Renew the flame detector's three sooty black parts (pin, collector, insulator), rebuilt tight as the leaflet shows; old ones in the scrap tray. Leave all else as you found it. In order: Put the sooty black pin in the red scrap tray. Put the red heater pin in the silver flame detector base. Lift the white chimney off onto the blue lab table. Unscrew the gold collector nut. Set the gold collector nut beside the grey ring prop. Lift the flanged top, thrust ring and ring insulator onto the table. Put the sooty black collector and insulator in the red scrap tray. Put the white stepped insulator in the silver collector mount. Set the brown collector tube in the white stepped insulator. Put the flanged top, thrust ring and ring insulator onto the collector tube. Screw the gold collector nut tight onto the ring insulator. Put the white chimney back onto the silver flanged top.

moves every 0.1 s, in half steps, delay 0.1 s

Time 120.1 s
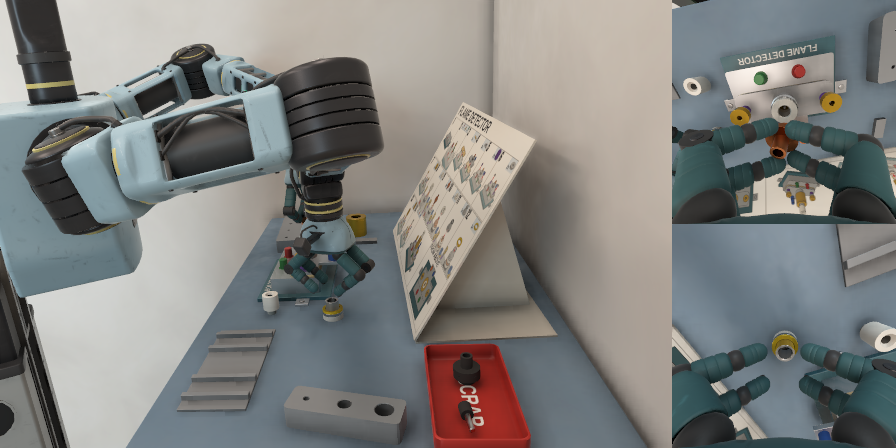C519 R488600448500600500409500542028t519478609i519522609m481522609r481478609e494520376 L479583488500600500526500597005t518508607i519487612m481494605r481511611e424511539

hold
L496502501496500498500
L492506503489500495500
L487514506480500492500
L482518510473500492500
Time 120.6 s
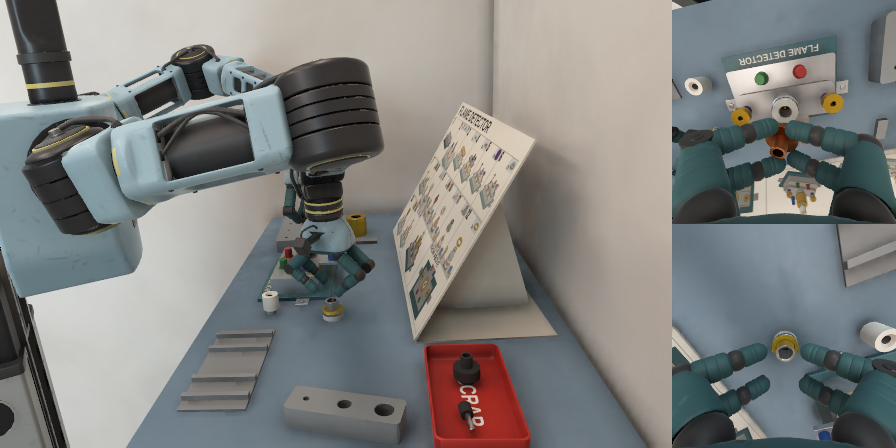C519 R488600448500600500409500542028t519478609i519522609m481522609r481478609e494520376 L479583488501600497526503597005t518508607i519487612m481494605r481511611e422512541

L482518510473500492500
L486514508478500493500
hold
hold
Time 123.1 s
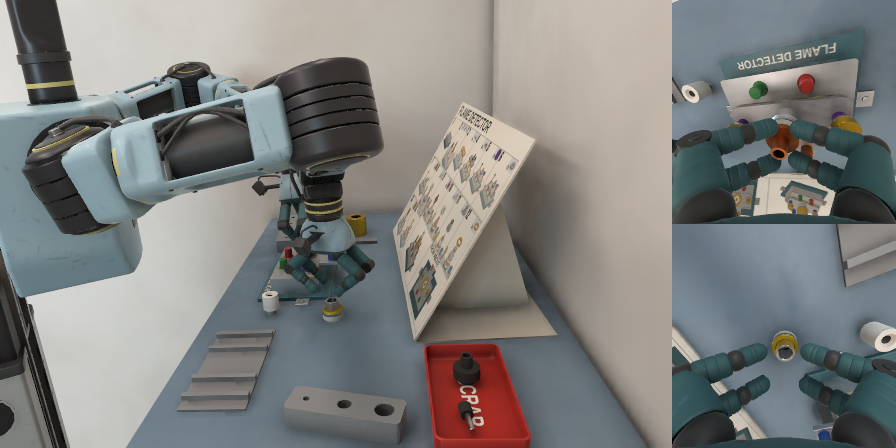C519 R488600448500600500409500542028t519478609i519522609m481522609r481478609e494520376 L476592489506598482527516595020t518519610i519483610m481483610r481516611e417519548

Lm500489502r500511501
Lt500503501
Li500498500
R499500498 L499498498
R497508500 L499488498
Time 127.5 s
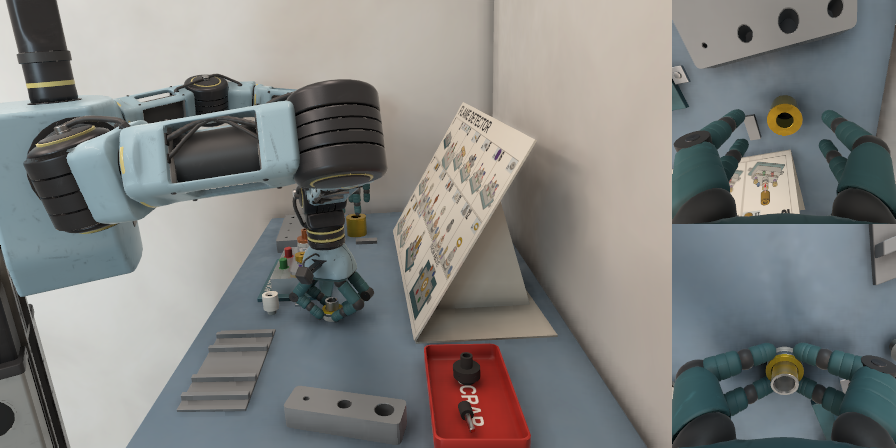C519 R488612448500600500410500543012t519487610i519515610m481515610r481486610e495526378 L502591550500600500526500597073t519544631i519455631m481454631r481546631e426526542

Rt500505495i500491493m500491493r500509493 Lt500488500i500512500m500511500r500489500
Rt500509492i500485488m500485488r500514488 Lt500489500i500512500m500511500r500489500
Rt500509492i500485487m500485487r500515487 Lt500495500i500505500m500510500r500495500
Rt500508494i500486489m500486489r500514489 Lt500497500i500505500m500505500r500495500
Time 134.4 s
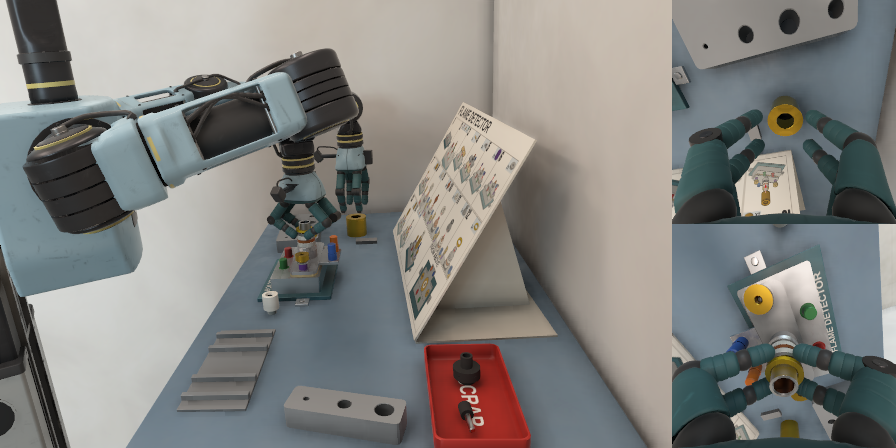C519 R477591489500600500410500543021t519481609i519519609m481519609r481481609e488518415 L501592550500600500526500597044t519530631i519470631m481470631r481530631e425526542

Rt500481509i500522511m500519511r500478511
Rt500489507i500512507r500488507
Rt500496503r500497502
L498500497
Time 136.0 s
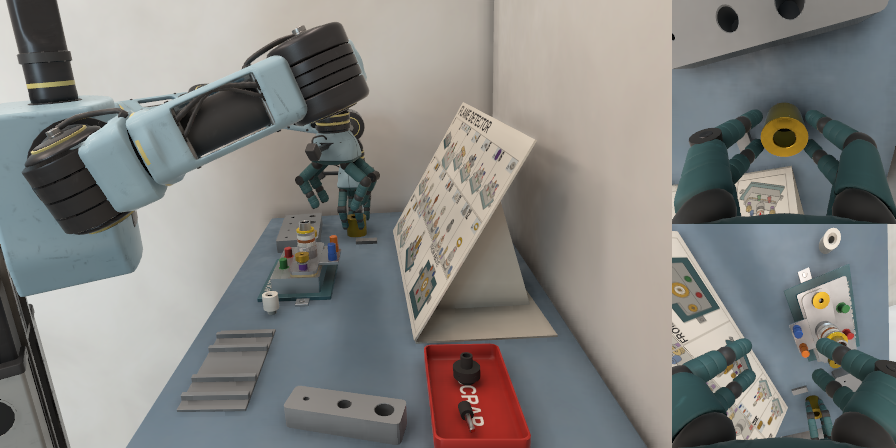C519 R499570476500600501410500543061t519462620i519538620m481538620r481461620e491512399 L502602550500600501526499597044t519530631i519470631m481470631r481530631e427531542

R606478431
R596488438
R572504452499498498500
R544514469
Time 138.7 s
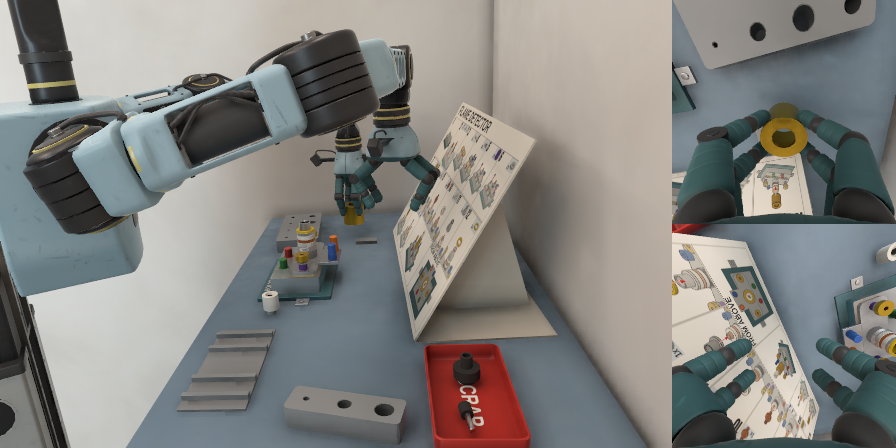C519 R518569464500600500409500542061t519462620i519538620m481538620r481461620e493514391 L499589542501600501528499596027t519521630i519478631m481478630r481521631e423523544

L461428381500510500500
L458436376498512501500e489452495
L457442372500512503500
L455448368500512503500
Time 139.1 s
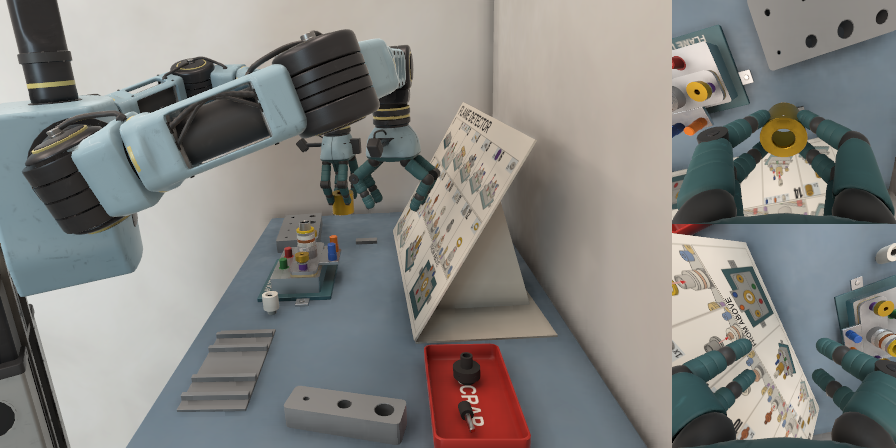C519 R518569464500600500409500542061t519462620i519538620m481538620r481461620e493514391 L493579523501600501534499594027t519521630i519478631m481478630r481521630e420515545

L456452367498510501500
L455456366498510501500
L456462370498510501500
L458468376498510501500
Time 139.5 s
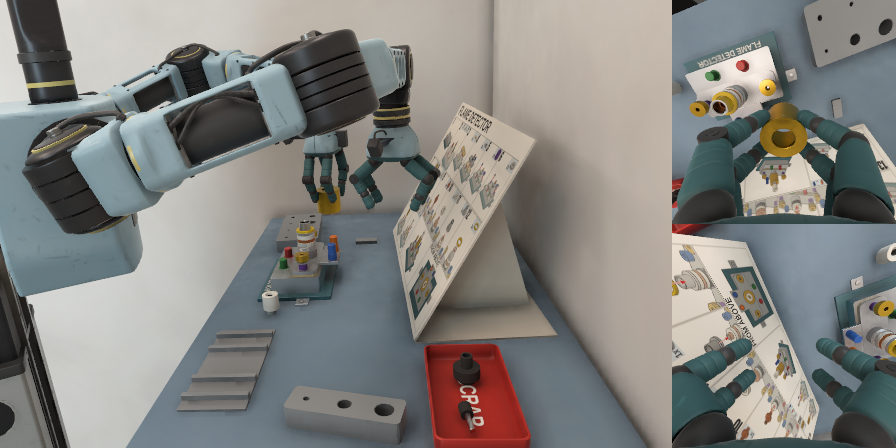C519 R518569464500600500409500542061t519462620i519538620m481538620r481461620e493514391 L487571502501600501539499592027t519521630i519478631m481478630r481521630e421509541

L464478396
L472488422498504501500
L482496449
hold
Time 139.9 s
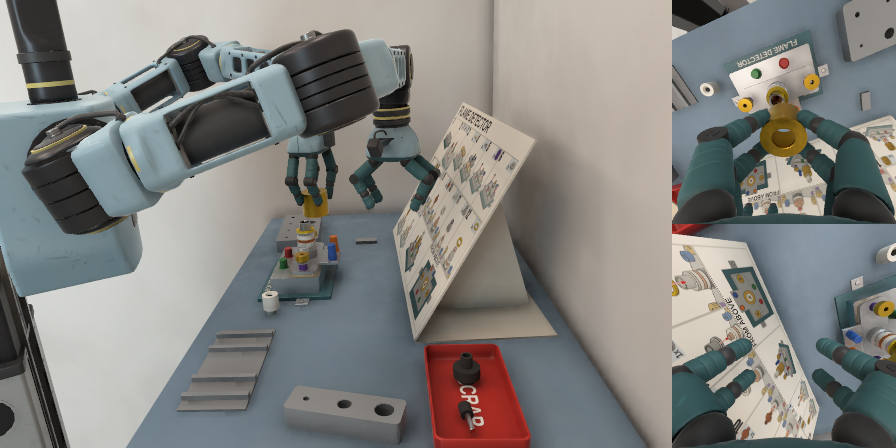C519 R518569464500600500409500542061t519462620i519538620m481538620r481461620e493514391 L482569487500600501542499591027t519521630i519478631m481478630r481521630e424507537

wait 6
L498498501t499473488i501543473r501459474
hold
hold
L492498503
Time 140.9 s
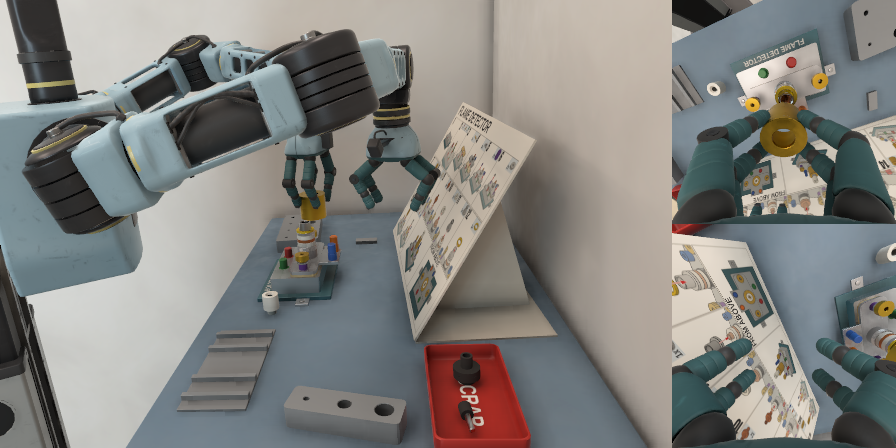C519 R518569464500600500409500542061t519462620i519538620m481538620r481461620e493514391 L482569486500600500542500591027t519521630i519478631m481479630r481521630e424507536

L486500508
L476502514
L469504519
L473508517
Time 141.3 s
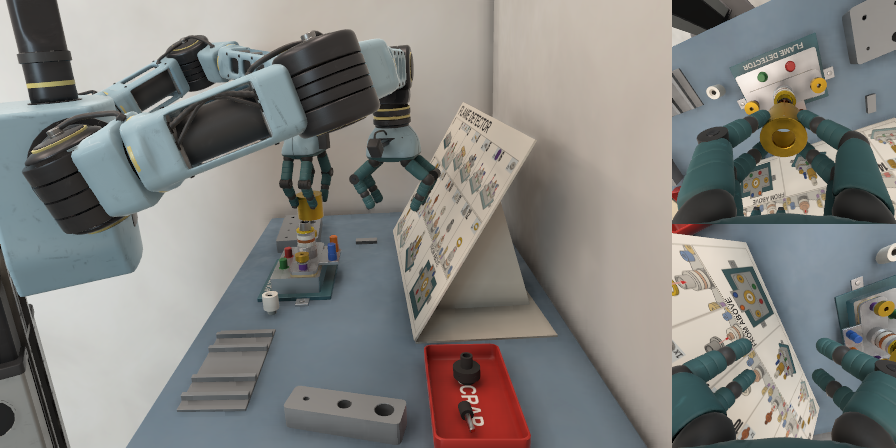C519 R518569464500600500409500542061t519462620i519538620m481538620r481461620e493514391 L479570488500600500542500591027t519521630i519478631m481479630r481521630e422507539

L481510511
L491512504
L496512501
L497514500
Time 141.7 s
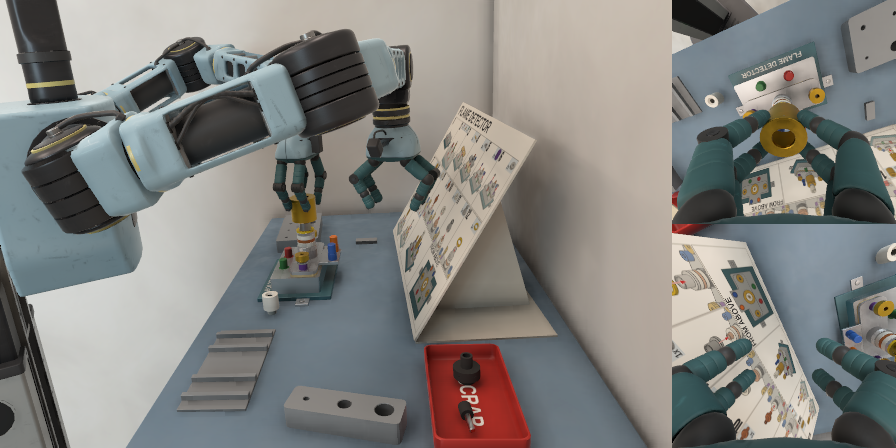C519 R518569464500600500409500542061t519462620i519538620m481538620r481461620e493514391 L477572489500600500542500591027t519521630i519478631m481479630r481521630e420507541

L497518500
L497528500
L497540500
L497544500
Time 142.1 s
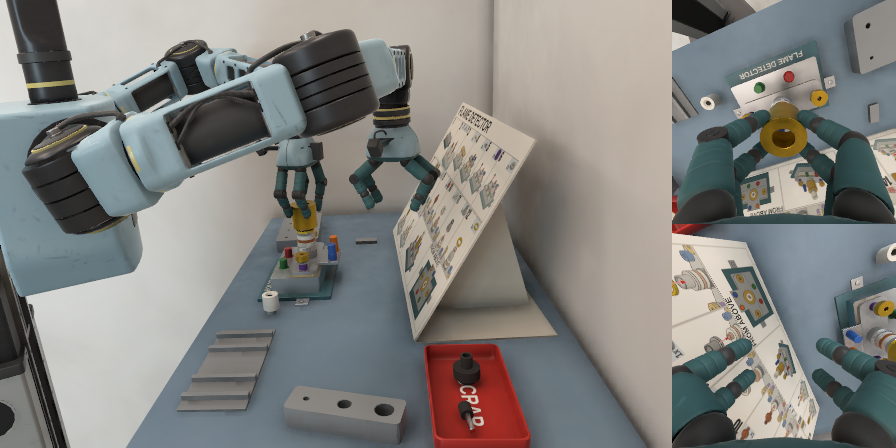C519 R518569464500600500409500542061t519462620i519538620m481538620r481461620e493514391 L477576489500600500542500591027t519521630i519478631m481479630r481521630e421509541

L497542500
L499530498i501543472m501542473r501459473
L499520498
L498514497
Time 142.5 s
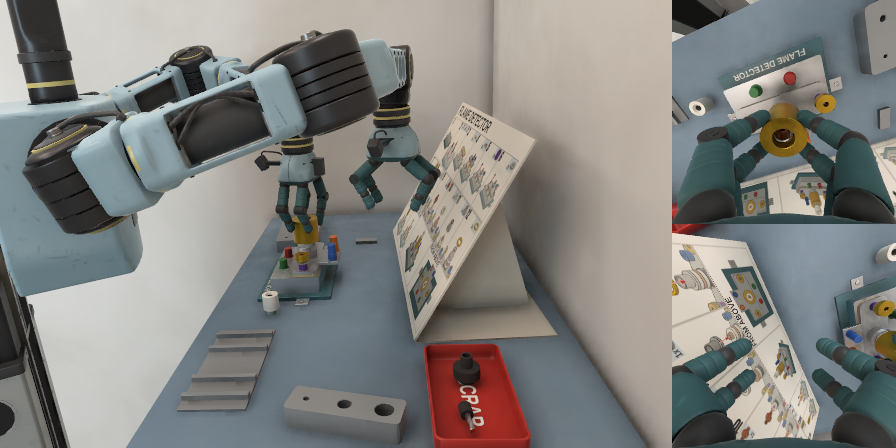C519 R518569464500600500409500542061t519462620i519538620m481538620r481461620e493514391 L477583489500600500542500591027t519521630i519478631m481478630r481521630e422512541

L498514497i501543473m501542473r501459474
hold
hold
hold
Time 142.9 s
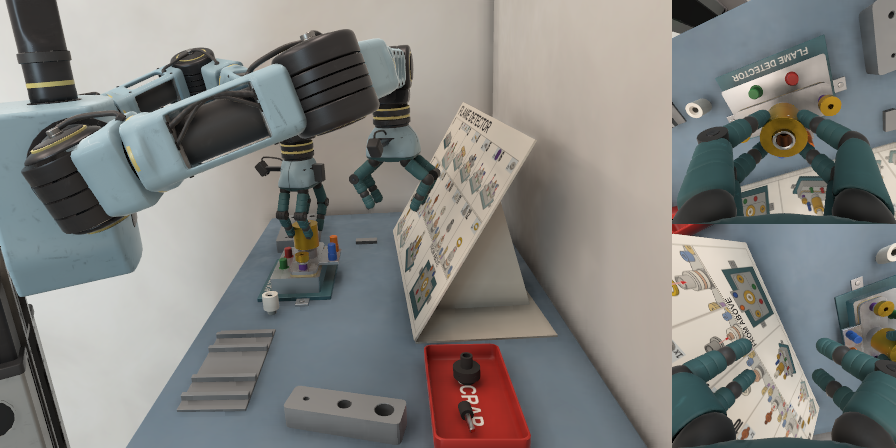C519 R518569464500600500409500542061t519462620i519538620m481538620r481461620e493514391 L477584489500600500542500591026t520521630i519478631m481479630r481521630e423513541

L498500501502546499500e503502498
L498500501502592499500i501543473m501542474r501459474
L498500501502628499500i501543473m501542474r501459474
L498500501503642500500i501543473m501542474r501459474
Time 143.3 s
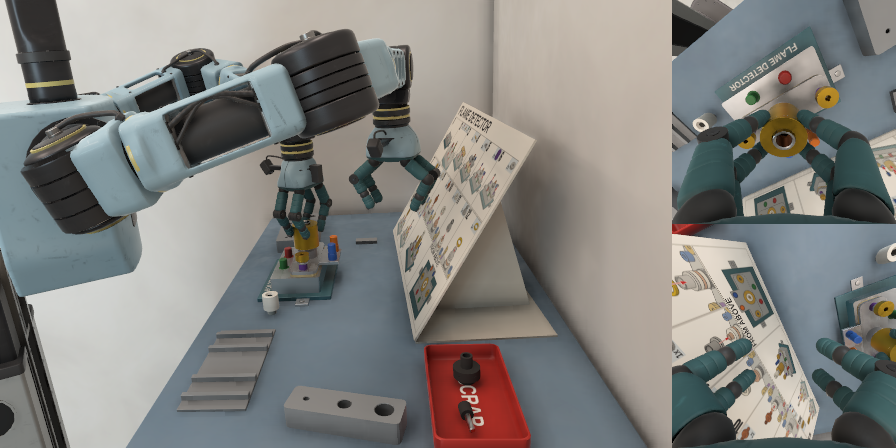C519 R518569464500600500409500542061t519462620i519538620m481538620r481461620e493514391 L477584489500600500573500568026t520520630i519478631m481479630r481521630e423514541

L498500501503644500500i501543473m501542474r501459474
L498500501503646500500t498474488i501543472m501542473r501459473
L498500501500646500500i501543472m501542473r501459473e502516503
L498500501500646500500i501543473m501542474r501459474
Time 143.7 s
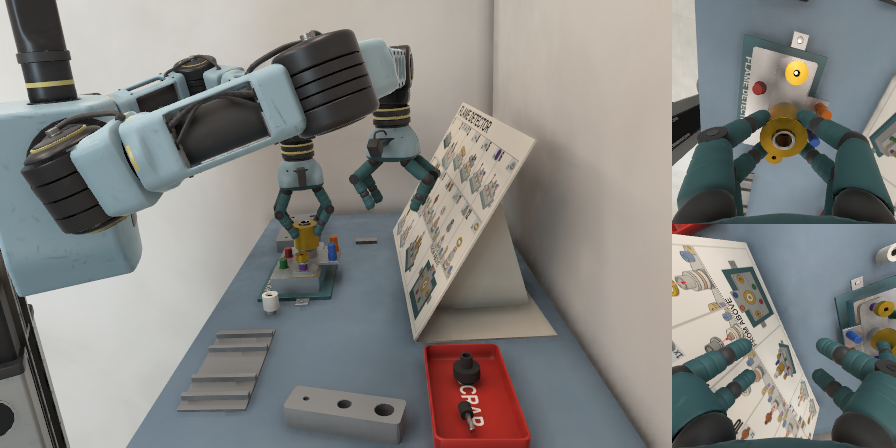C519 R518569464500600500409500542061t519462620i519538620m481538620r481461620e493514391 L477585489500600500600500494026t519521630i519478631m481479630r481521630e423517542

L498500501500646500500i501543473m501542474r501459474
L498500501502646499500i501543473m501542474r501459474
L498500501502646499500i501543472m501542473r501459473e501512502
L498500501500646500500t499474489i501543472m502542473r502459474
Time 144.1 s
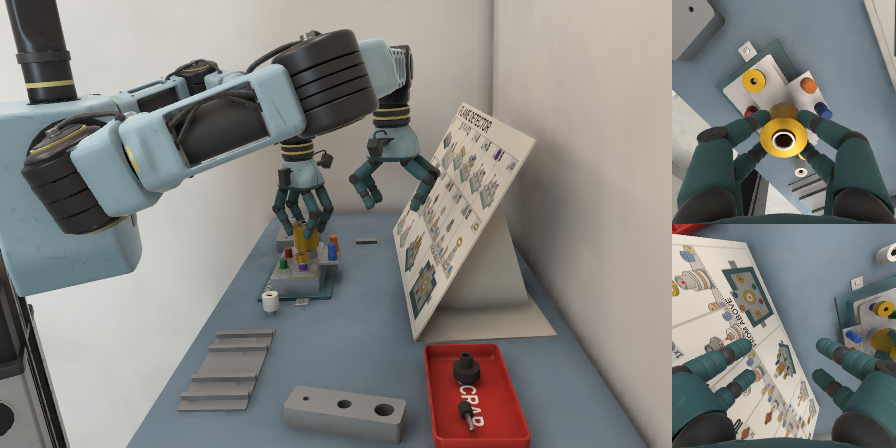C519 R518569464500600500409500542061t519462620i519538620m481538620r481461620e493514391 L477585489500600501564501423026t519521630i519478631m481479630r481521630e423519543

L498500501500646500500i502543472m502542473r502459474
L498500501500646500500i502543472m502542473r502459473
L500500500500646500500i502543472m502542473r502459473e503510500
L500500500500646500500i502543472m502542473r502459473
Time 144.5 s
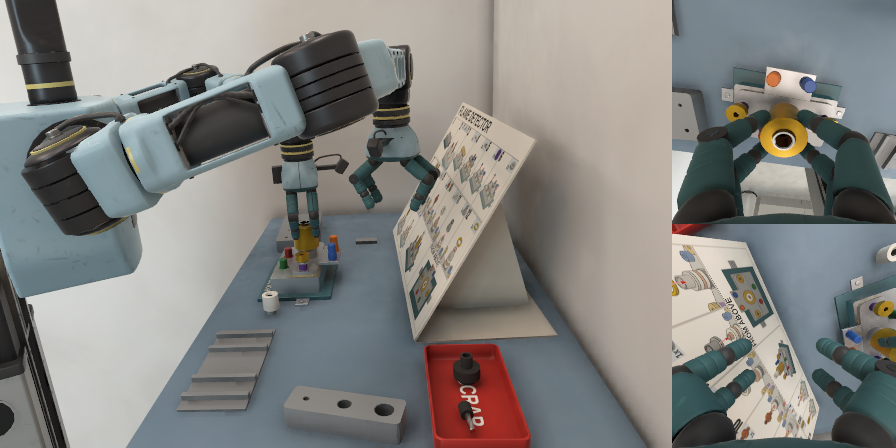C519 R518569464500600500409500542061t519462620i519538620m481538620r481461620e493514391 L477585489500600501487501401026t520521630i519478631m481479630r481521630e424521543

L500500500500646500500i502543472m502542473r502458473
L500500500500646500500i502543472m502542473r502458473
L500500500500646500500i502543472m502542473r502458473
L500500500500646500500i502543472m502542473r502458473e500510503
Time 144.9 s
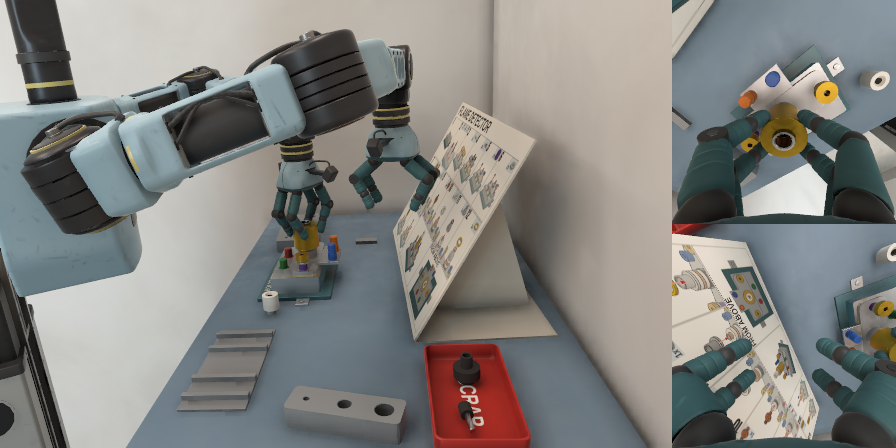C519 R517569464500600500409500542061t519462620i519538620m481538620r481461620e493514391 L477585489500600501419501442026t520521630i519478631m481479630r481521630e424523543

L500500500500646500500i502542472m502542473r502458473
L500500500501646502500i502542472m502542473r502458473
L500500500501646502500i502542472m502541473r502458473
L500500500501640502500i502542472m502541473r502458473e503506498
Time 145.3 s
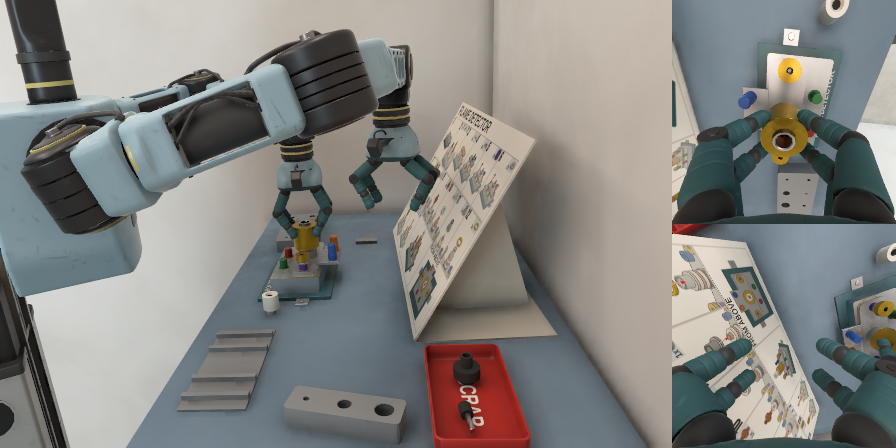C519 R518569464500600500409500542061t519462620i519538620m481538620r481461620e493514391 L477585489500600501402500520026t520521630i519479630m481479630r481521630e424524544

L500500500500602500500i502542473m502541474r502458474
Li502542473m502541474r502458474
Li502542473m502541474r502458474
Li502542473m502541474r502458474
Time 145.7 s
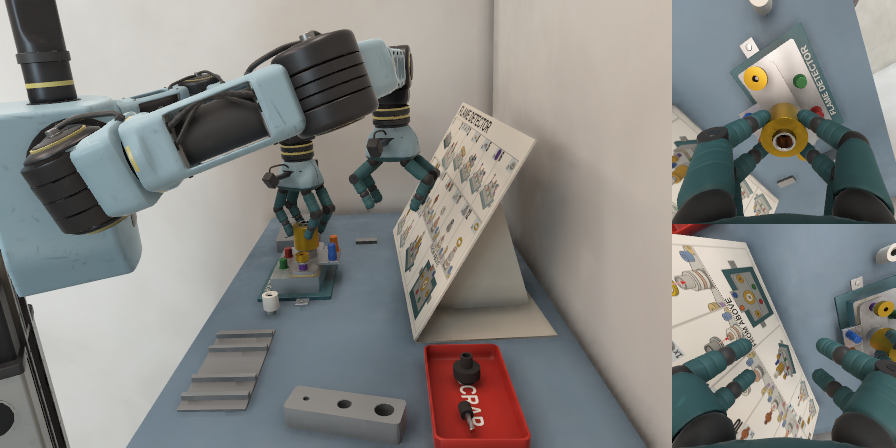C519 R517569464500600500409500542061t519462620i519538620m481538620r481461620e493514391 L477585489500600500420500560026t520521630i519479630m481479630r481521630e424525544

Li502542472m502541473r502458473
Li502542473m502541474r502458473
Lt499486496i501524490m501523490r501476490
Lt500499500i500500501m500500501r500500501
Lt500502500i500498500m500498500r500502500
Lt500504500i500496500m500496500r500503500
L498502501500474500500t499505500i500495500m500495500r500505500
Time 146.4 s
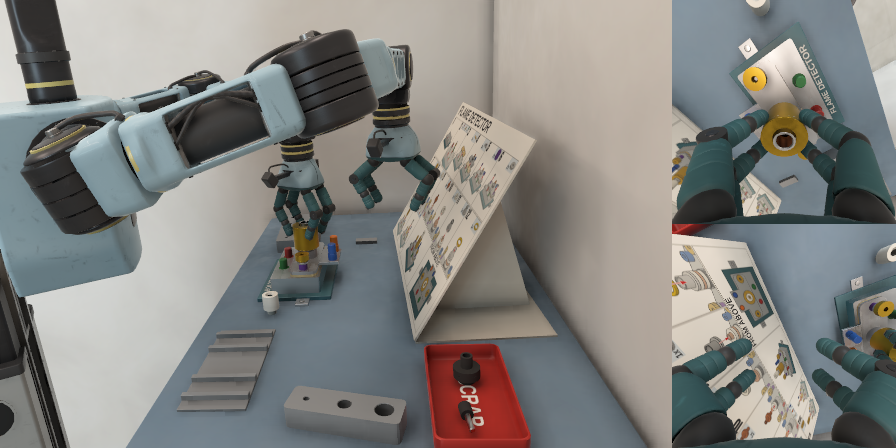C519 R518569464500600500409500542061t519462620i519538620m481538620r481461620e493514391 L477585489500600500420500561033t520524630i519475631m481476631r481525631e424525544

L497500500500430500500t499506500i500495500m500494500r500506500
L497500500500390500500t499505500i500496500
L496498498499366498500t499502500i500498500r500502500
L497498500499356498500e500488497
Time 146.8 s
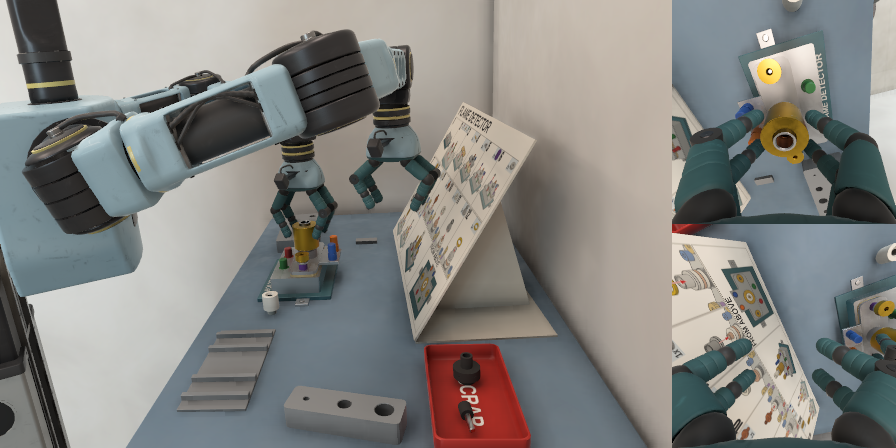C519 R518569464500600500409500542061t519462620i519538620m481538620r481461620e493514391 L477585489500600501401500516043t519530630i519471631m481471631r481530631e424524544

L497498500499354498500
L497500500500352500500
L497500500500352500500
L499498498500352500500
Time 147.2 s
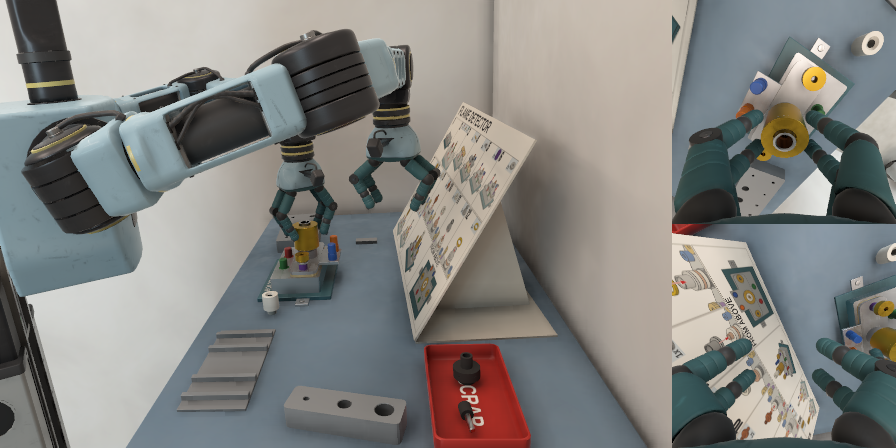C519 R518569464500600500409500542061t519462620i519538620m481538620r481461620e493514391 L477585489500600500421500439043t518530630i519471631m481470631r481530631e424523543

L499498498500352497500
L497500500500352497500e499488498
L497500500500352497500
L497500500500354500500
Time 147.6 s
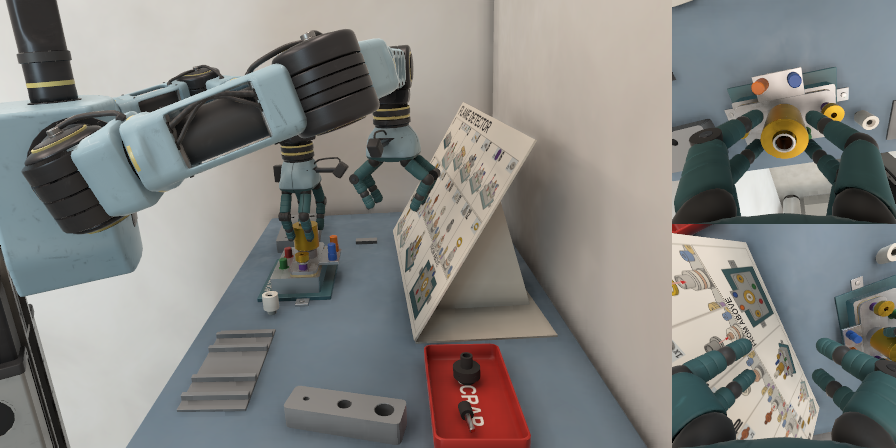C519 R518569464500600500409500542061t519462620i519538620m481538620r481461620e493514391 L477585489501600501492501400043t518530630i519471631m481470631r481530631e423521543

L497498500500354500500
L497498500499352498500e501486494
L497498500499352498500
L499498498499352498500
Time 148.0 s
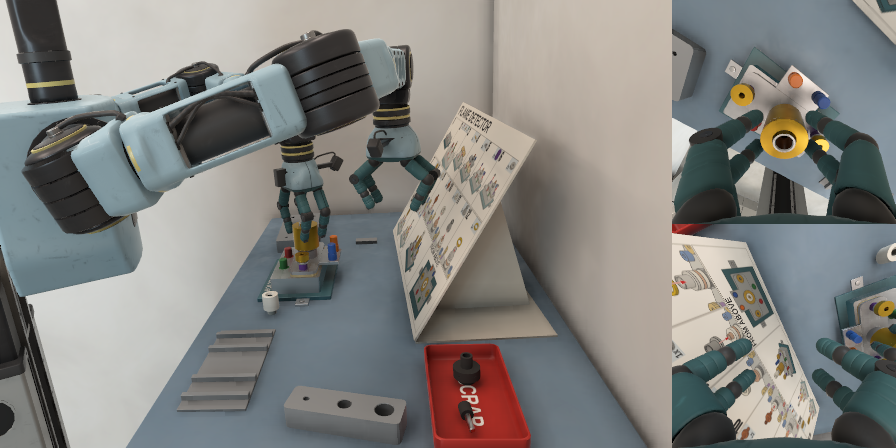C519 R518569464500600500409500542061t519462620i519538620m481538620r481461620e493514391 L477585489501600501568500427043t518530630i519471631m481470631r481530631e423519543

L497500500500352500500
L497500500500352500500e501486494
L499500498500354500500
L499498498499354498500
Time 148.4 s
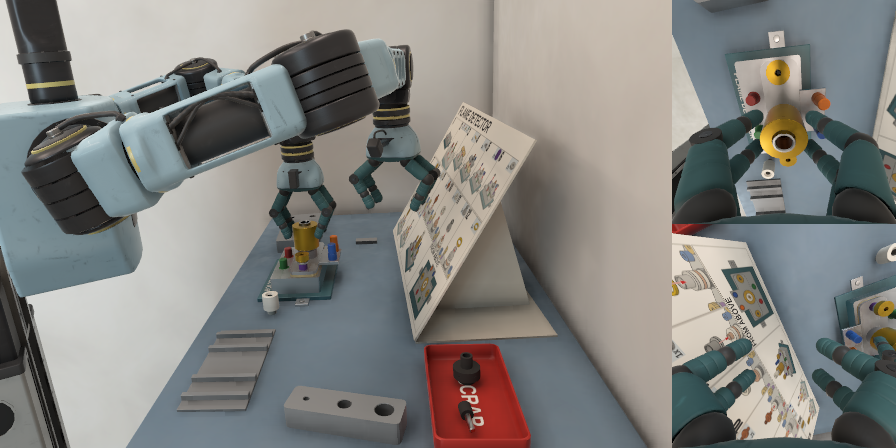C519 R518569464500600500409500542061t519462620i519538620m481538620r481461620e493514391 L477585489500600501600500501043t518530630i519471631m481470631r481530631e423517542

L497498500499354498500e500482493
L497498500499352498500
L497498500500352500500
L499498498500352500500
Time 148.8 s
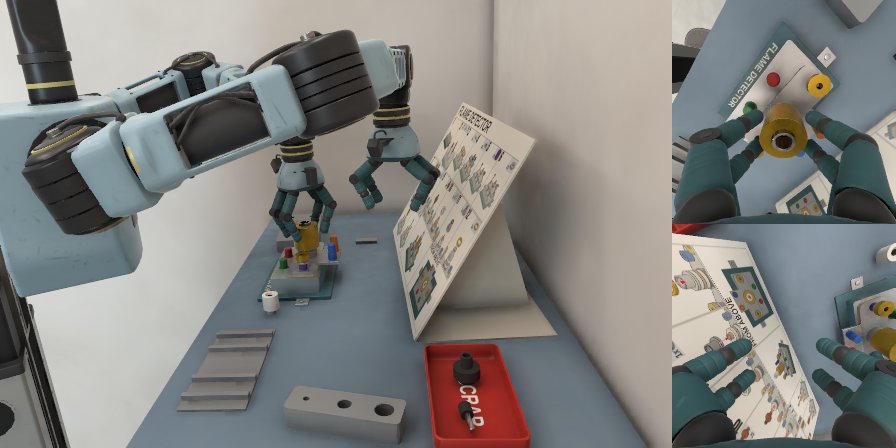C519 R518569464500600500409500542061t519462620i519538620m481538620r481461620e493514391 L477585489501600500567499574043t518530630i519471631m481470631r481530631e423514541

L500500500500352500500
L498500501500352500500e500478490
L498500501499352498500
L497498500499378498500
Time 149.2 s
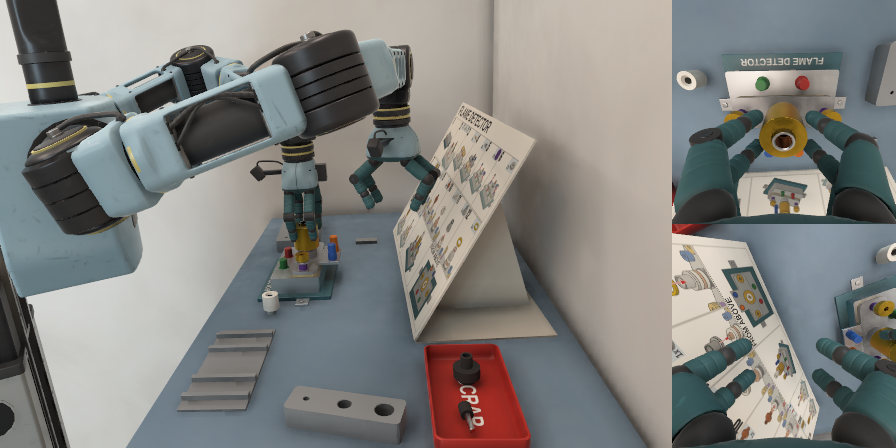C519 R518569464500600500409500542061t519462620i519538620m481538620r481461620e493514391 L477585489500600501490499600043t518530630i519471631m481470631r481530631e423510540

L497498500500422500500
L497498500500464500500
hold
hold
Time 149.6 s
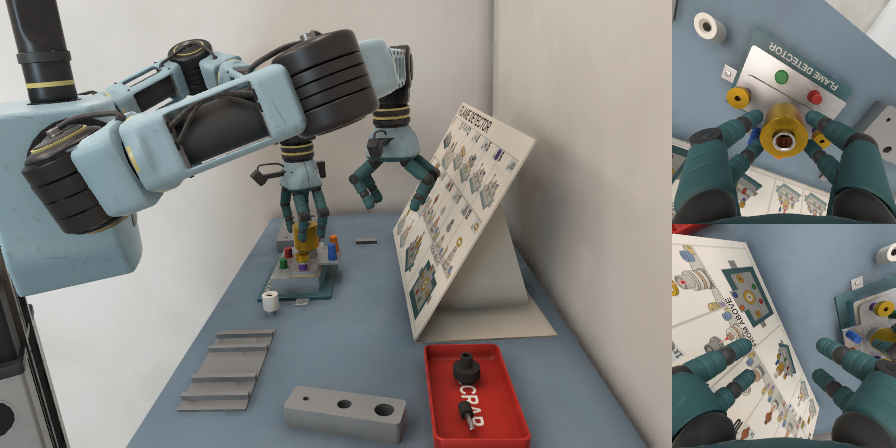C519 R518569464500600500409500542061t519462620i519538620m481538620r481461620e493514391 L477585489500600501457499590043t518530630i519471631m481470631r481530631e423509539

hold
Lt500496500i500505500m500504500r500495500
hold
Lt500496500i500505500m500504500r500495500
L499500498500508500500t500496500i500501500m500504500r500495500
L497500500500546500500m500504500r500495500
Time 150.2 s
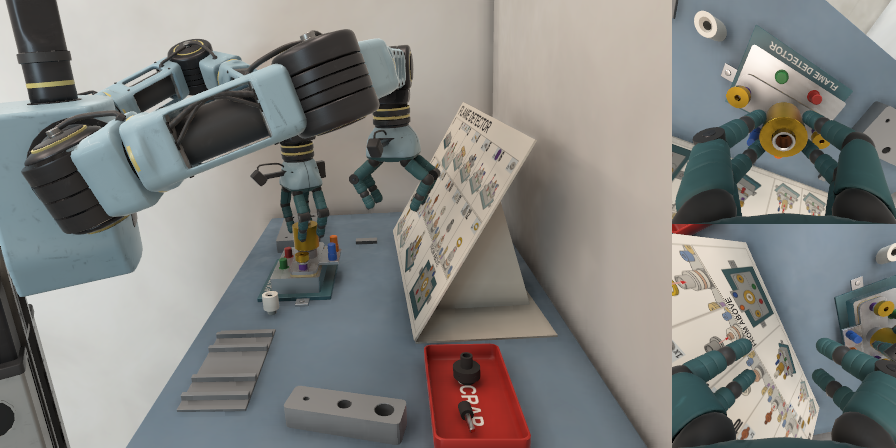C519 R518569464500600500409500542061t519462620i519538620m481538620r481461620e493514391 L477585489500600501457499590036t518526631i519474631m481474631r481525631e423509539

L497500500500590500500t500501500i500499500m500504500r500495500
L497500500500624500500t501500500i500502499m500501500r500498499
L499500498500640500500t500489497i500521494m500518495r500482494
L497500500501646502500t500476491i500536484m500534484r500466483
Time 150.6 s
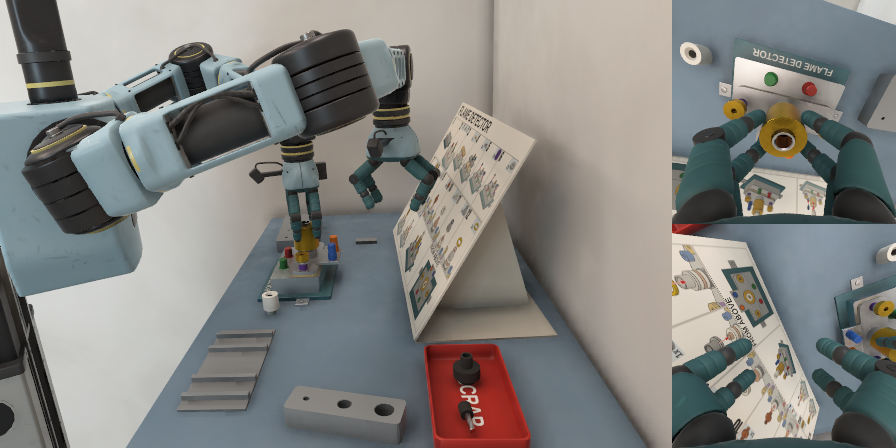C519 R518569464500600500409500542061t519462620i519538620m481538620r481461620e493514391 L477585489500600500504500600035t519525631i519474631m481476631r481523631e423512540

L497500500501648502500t500470486i500545474m500543474r500457473
L497498500501648502500e504514502
L496498501500646500500t499473487
L497498502500646500500m500540475
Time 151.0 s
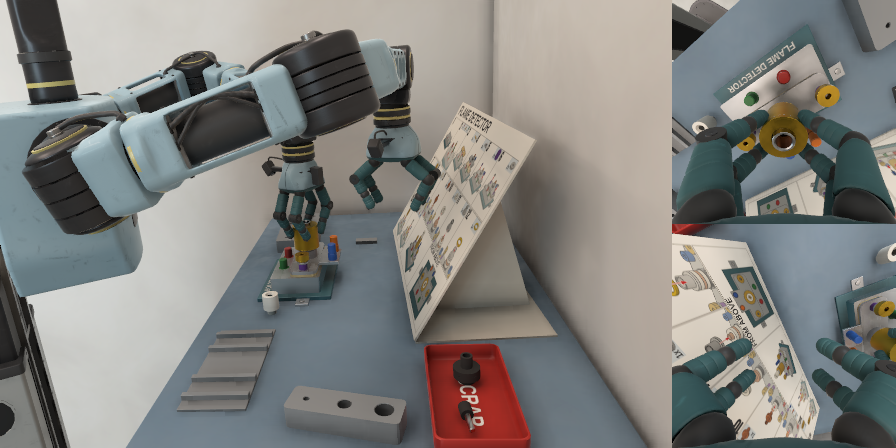C519 R518569463500600500409500542061t519462620i519538620m481538620r481461620e493514391 L477585489500600500576500565028t520521629i519477631m481480630r481519630e423515541

L497498502500646500500i500543473r500460474
L497498502502648499500
L498498504502648499500
L498498504500648500500
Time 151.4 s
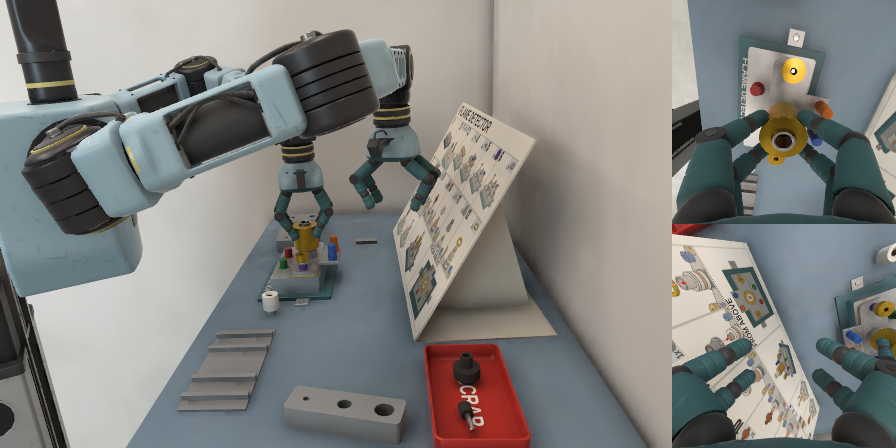C519 R518569463500600500409500542061t519462620i519538620m481538620r481461620e493514391 L477585488500600500599500488028t520521629i519477631m481480630r481519630e423518542

L500498503500646500500e501510502
L500498503500646500500
L500498503500646500500
L500498503502648499500
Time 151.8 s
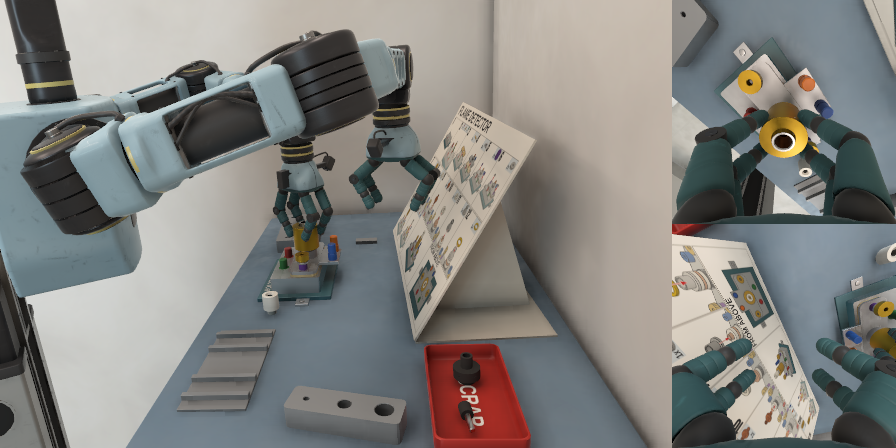C519 R517569464500600500409500542061t519462620i519538620m481538620r481461620e493514391 L476585489500600500558500419028t520521629i519477631m481480630r481519630e423520543

L502498503500648500500
L501498502500648500500
L501498502500646500500e500508503
L503498500500646500500
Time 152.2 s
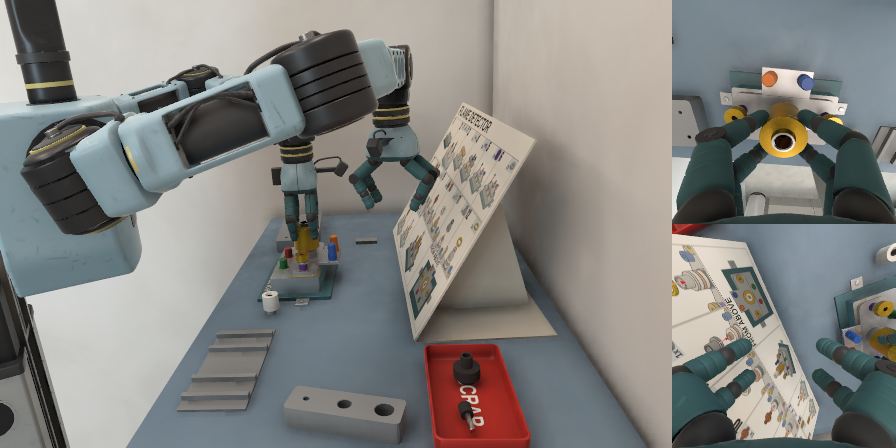C519 R517569464500600500409500542061t519462620i519538620m481538620r481461620e493514391 L476586489500600501479500402028t520521629i519477631m481480630r481519630e424522543

L503498500500646500500
L502498499500648500500
L502498499500648500500
L502498499500648500500
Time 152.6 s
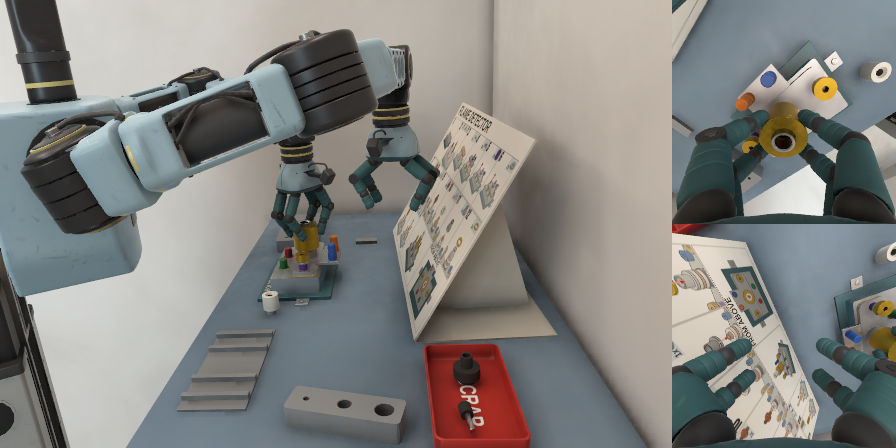C519 R517569464500600500409500542061t519462620i519538620m481538620r481461620e493514391 L476586489500600501414500449028t520521629i519477630m481480630r481520630e424524544

L500498497500648500500e502504499
L500496497500646500500
L500496497500640500500
L500496497500602500500
